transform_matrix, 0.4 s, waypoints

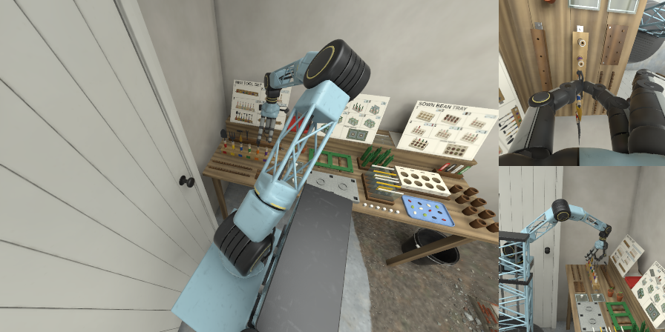R 252 -660 254, -1 9 -100, -20 98 9, 0, tips 0 -10 175, 30 102 174, 0 8 177, -30 103 173. Base. Head -63 49. Camera -26 134 873, 30 -59 -75, -89 -45 0
matrix: -0.980 -0.197 -0.013 0.252 -0.198 0.976 0.092 -0.660 -0.006 0.092 -0.996 0.254; gripper: 0.000; thumb: 0.000 -0.010 0.175; index: 0.030 0.102 0.174; middle: 0.000 0.008 0.177; ring: -0.030 0.103 0.173
base: 0.000 0.000 0.000
head: -1.100 0.851

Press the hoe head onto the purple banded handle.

matrix: -0.980 -0.197 -0.015 0.245 -0.198 0.975 0.105 -0.654 -0.006 0.106 -0.994 0.249; thumb: 0.000 0.013 0.162; index: 0.030 0.109 0.169; middle: 0.000 -0.028 0.154; ring: -0.030 0.109 0.169
head: -1.098 0.851
